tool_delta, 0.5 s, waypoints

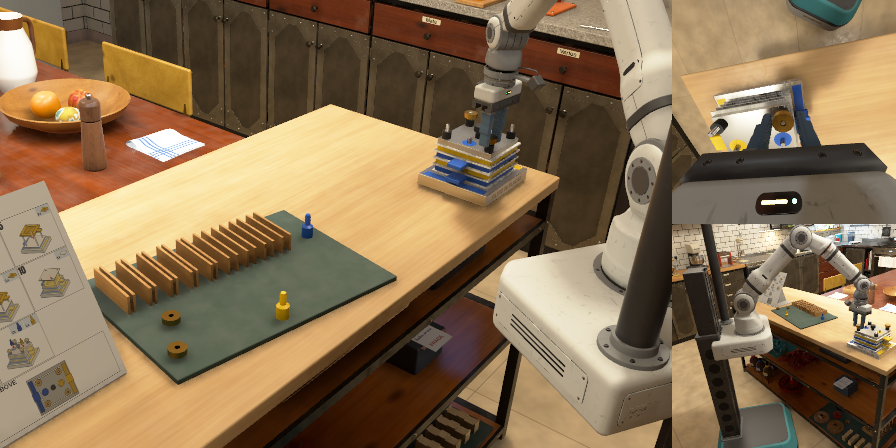R 360 635 1583, -1 100 -1, -68 -1 -74, 35. Base. Camera 775, 3 48 88, 100 -5 0

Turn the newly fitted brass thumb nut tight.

R500499500500501370500
